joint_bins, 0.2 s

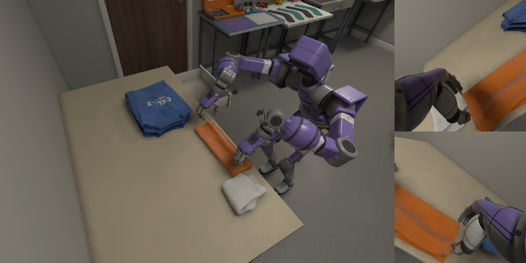R joints 136 38 -80 91 69 -84 52, 643 -141 899, -6 0 -100, 100 0 -6, 54, tips 15 12 125, 21 81 126, 4 81 125, -13 82 122. L joints 131 41 -72 93 66 -88 49, 640 161 900, -5 0 -100, -100 0 5, 55, tips 15 -12 124, 21 -81 126, 4 -82 125, -13 -82 122. Torso joints 219. Base. Camera 1125 583 1697, -34 -60 -73, -88 48 2

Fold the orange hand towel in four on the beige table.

128 128 128 127 128 128 127 152 128 128 128 128 128 128 128 128 128 128 128 128 129 128 128 127 128 128 127 150 128 128 128 128 128 128 128 128 128 128 128 128 128 128 128 128
